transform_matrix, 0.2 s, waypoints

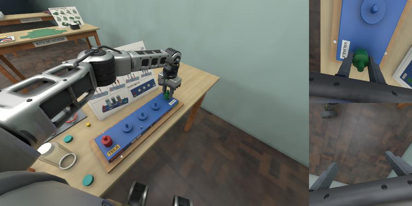R 330 -431 229, 1 0 -100, 100 9 1, 110. L 572 66 67, 0 0 -100, 49 87 0, 34. Base. Head 15 46. Camera 118 21 464, 67 18 -72, 26 -97 0
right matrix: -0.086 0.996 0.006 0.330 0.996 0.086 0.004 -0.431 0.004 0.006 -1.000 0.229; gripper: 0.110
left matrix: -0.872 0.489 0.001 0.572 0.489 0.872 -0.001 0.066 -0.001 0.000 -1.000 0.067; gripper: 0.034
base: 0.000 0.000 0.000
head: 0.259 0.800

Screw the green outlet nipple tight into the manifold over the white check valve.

right matrix: -0.086 0.996 0.006 0.330 0.996 0.086 0.004 -0.431 0.004 0.006 -1.000 0.228
left matrix: -0.873 0.487 0.001 0.572 0.487 0.873 -0.001 0.066 -0.001 0.000 -1.000 0.067; gripper: 0.024
head: 0.258 0.799
